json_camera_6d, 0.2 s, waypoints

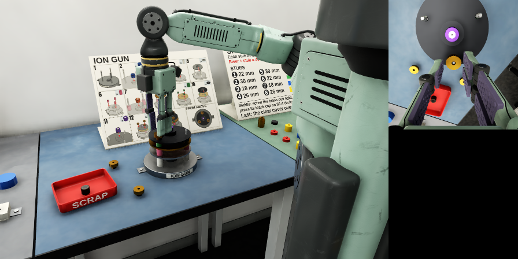R -92 -11 721, -1 92 40, 80 25 -55, 30. Base. Camera 418, 1 -92 -40
{"arm": {"position": [-0.092, -0.011, 0.721], "rotation": [0.606, -0.317, 0.729, 0.795, 0.249, -0.553], "gripper": 0.030}, "base": [0.000, 0.000, 0.000]}

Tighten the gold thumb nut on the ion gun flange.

{"arm": {"position": [-0.092, -0.012, 0.721], "rotation": [0.153, -0.398, 0.905, 0.988, 0.068, -0.137], "gripper": 0.030}, "base": [0.000, 0.000, 0.000]}
